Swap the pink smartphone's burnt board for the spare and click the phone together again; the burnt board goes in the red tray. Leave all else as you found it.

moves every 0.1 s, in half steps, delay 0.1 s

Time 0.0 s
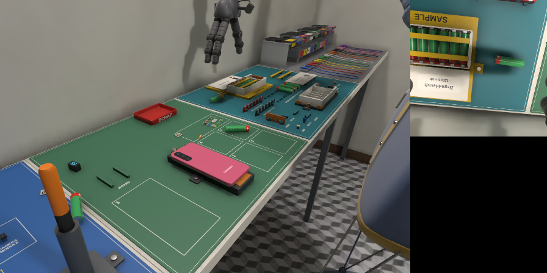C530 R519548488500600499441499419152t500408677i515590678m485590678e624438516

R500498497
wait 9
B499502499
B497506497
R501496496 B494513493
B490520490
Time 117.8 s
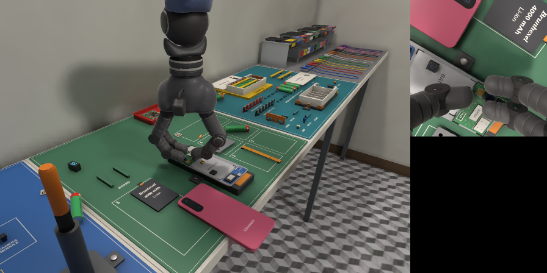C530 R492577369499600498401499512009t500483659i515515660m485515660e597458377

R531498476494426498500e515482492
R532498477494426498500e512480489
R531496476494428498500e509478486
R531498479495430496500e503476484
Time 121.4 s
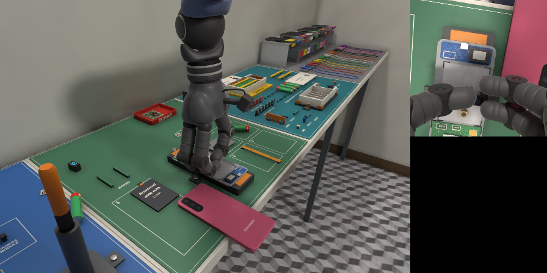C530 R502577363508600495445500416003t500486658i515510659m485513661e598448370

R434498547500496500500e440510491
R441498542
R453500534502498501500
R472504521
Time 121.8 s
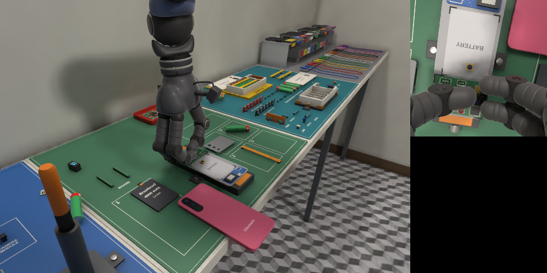C530 R490577372509599494447500415003t500486658i515510659m485513661e587449368

R485506508502498501500
R494504500
hold
hold
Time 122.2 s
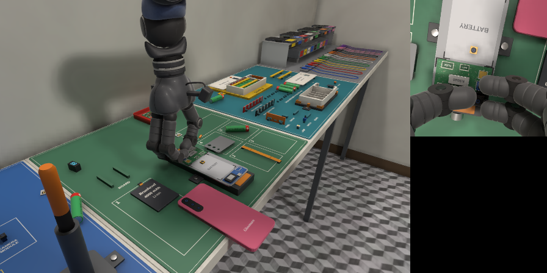C530 R487579375508600495448500415003t500486658i515510659m485513661e583451368

hold
R500500497
R501502496
R501504496
hold
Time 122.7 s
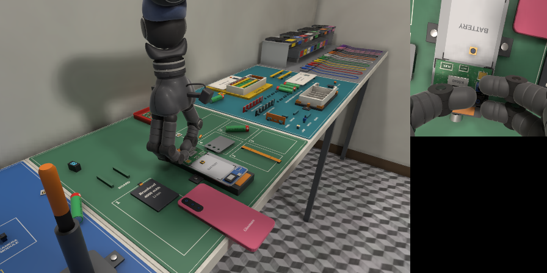C530 R487579374508600495448500415003t500486658i515510659m485513661e583451368

hold
hold
R498498499
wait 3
Rt500501499m500498499
Rt500500501m500499500
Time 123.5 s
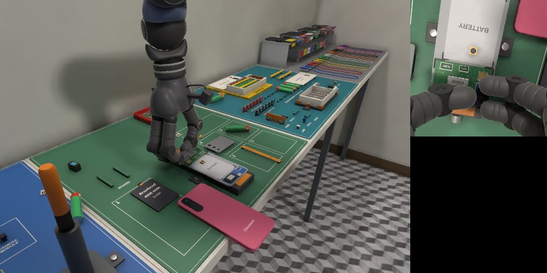C530 R487580375508600495448500415003t500486658i515510659m485513661e583452369

Rt500498500i500502500m500502500
Rt500497500i500503500m500503500
Rt500498500i500504500m500502500
Ri500503501
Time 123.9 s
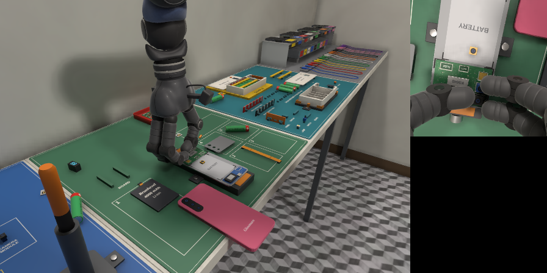C530 R487580375508600495448500415007t500484659i515512659m485515661e583452369

Ri500502501
hold
hold
R497492497i500501500
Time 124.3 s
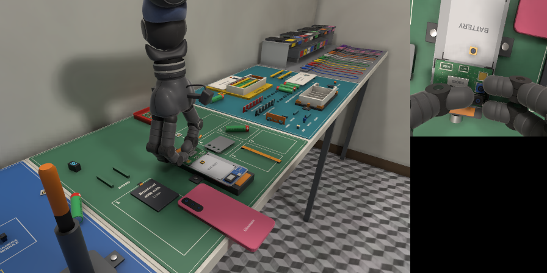C530 R487580375508600495448500415008t500483659i515514660m485515661e583452369

R500486497t500501499m500499499
R504484495
R512486492502498501500t500501500
R527490486503492505500
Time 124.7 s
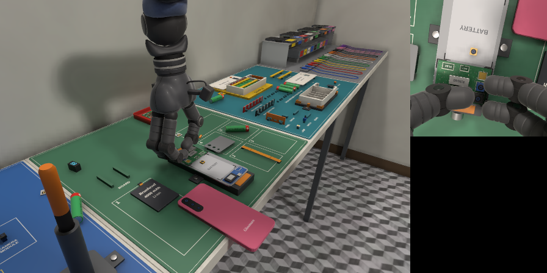C530 R488578374508600495448500415008t500484658i515515660m485515660e584451368

R545494481505488510500i500499500e559486508
R555496478505486510500
R549496479504488508500
R531500485503492505500
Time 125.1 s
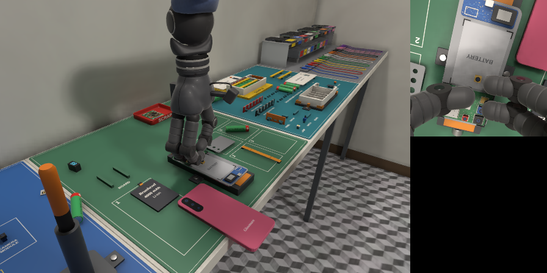C530 R497577371502600499456500410007t500484659i515514660m485514660e596447369

R515504492
R504502495500498500500
hold
hold
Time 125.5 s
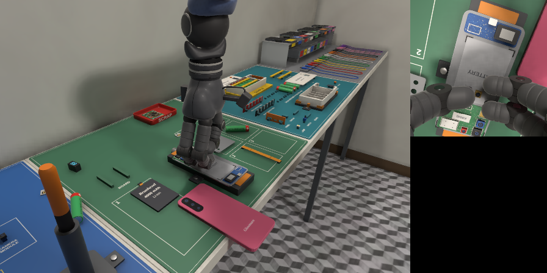C530 R500578369500600500458500409007t500484659i515514660m485514660e602447370

hold
R500504497
R500510497
R498514499
R498512499
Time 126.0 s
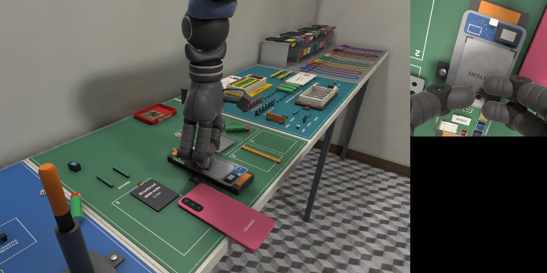C530 R500579370500600500458500409007t500484659i515514660m485514660e601448371

R500508497
hold
hold
hold
Rt500505500i500495500m500495500
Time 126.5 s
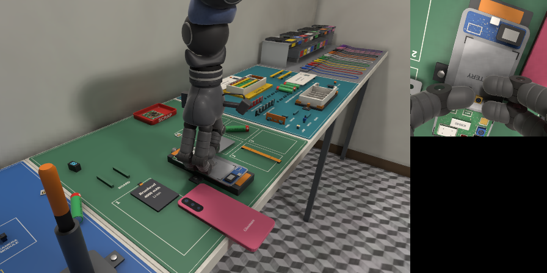C530 R500581370500600500458500409007t500484659i515514660m485514660e601449372

hold
Rt500505500i500495500m500495500
Rt500500499i500501500m500499500
Rt500501498i500500499m500498498
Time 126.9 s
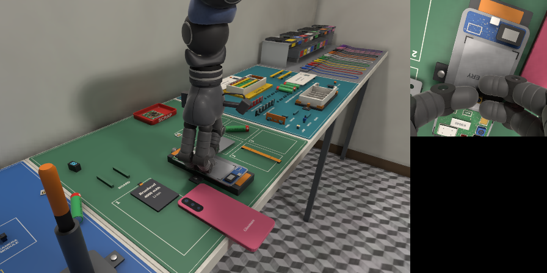C530 R500581370500600500458500409000t500488659i515509660m485512661e601449372

hold
Rt500502499i500498500m500497499
Ri500499500
hold
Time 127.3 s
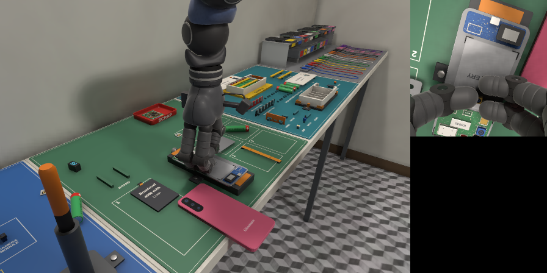C530 R500581370500600500458500409000t500488658i515509659m485512660e601449372

R500494497
R500490497i500499500m500497498
R494486498
R484484500500502500500
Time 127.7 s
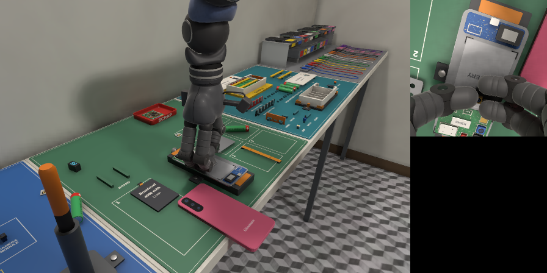C530 R500580370500600500458500409000t500488659i515508659m485511661e601449371

R473488501
R462494502500504500500e465502494
R463500500
R477504499
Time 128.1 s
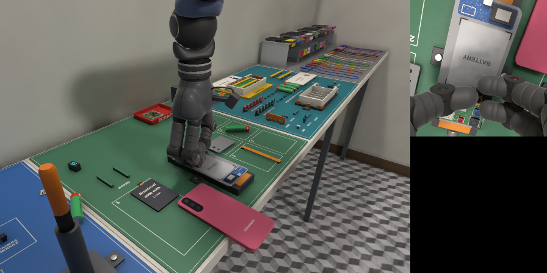C530 R494578370500600500456500410000t500488659i515508659m485511660e597448370

R493506499
hold
R500498497
hold
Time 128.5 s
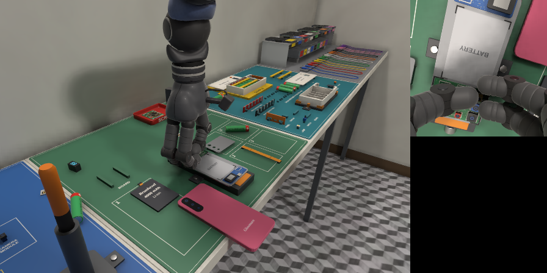C530 R493579371500600500456500410000t500489658i515508659m485510659e594449370

Rt500502499m500499500
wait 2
Ri500499500
R498496499
R498494499
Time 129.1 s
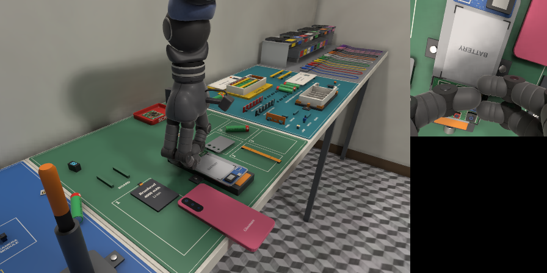C530 R493579370500600500456500410000t500491657i515507659m485508659e594449370

R500492497t500495501i500505501m500504501
R500492497t500485502i500516501m500514501
R500490497t500478502i500522501m500521501
R501488498t500482501i500519500m500519500
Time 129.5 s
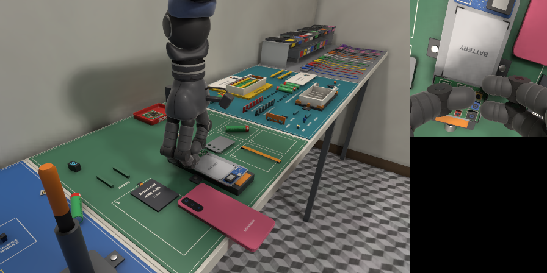C530 R493578370500600500456500410012t500481659i515516660m485516660e595448370

R503488497
R505490497m500505500
R505492497
R504492498
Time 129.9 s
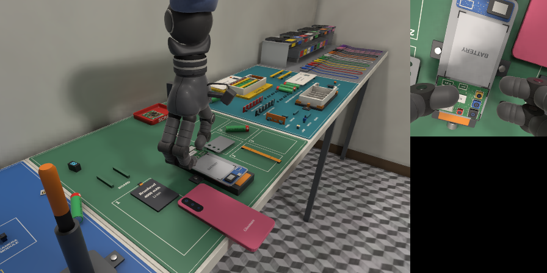C530 R494576370500600500456500410041t500467659i515531660m485531660e596448369

R503492497
R500492497
hold
hold
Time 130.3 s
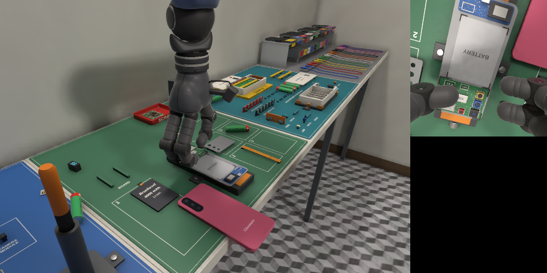C530 R494575370500600500456500410042t500467659i515531660m485531660e597447369

hold
R493498489502504501500t500495502i500505503m500505503
R484498479502506501500
R470498464500510500500t500496502
R456498450500514500500i500502501m500502501e452504488
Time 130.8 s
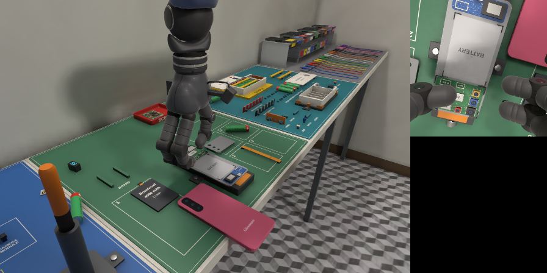C530 R493575369499600500454500411049t500464661i515535662m485535662e596447369

R444498437501518498500
R439500430500520500500
R447510439500518500500
R462516455500514500500
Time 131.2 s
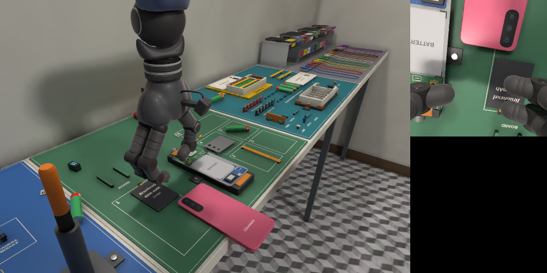C530 R481575357500600500443500418052t500462662i515537663m485537663e584448366

R476516469500508500500
R487514484499504502500e485510503
R495506493e496506502
R500500497
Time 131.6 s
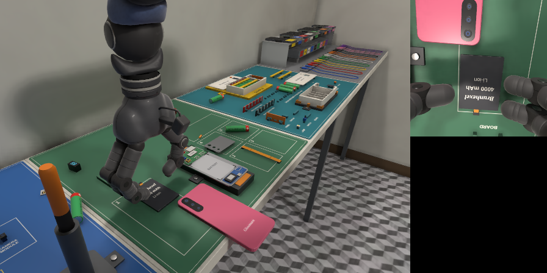C530 R476579350500600500437500422052t500462662i515537663m485537663e577451365

hold
hold
R500504497
R500510497
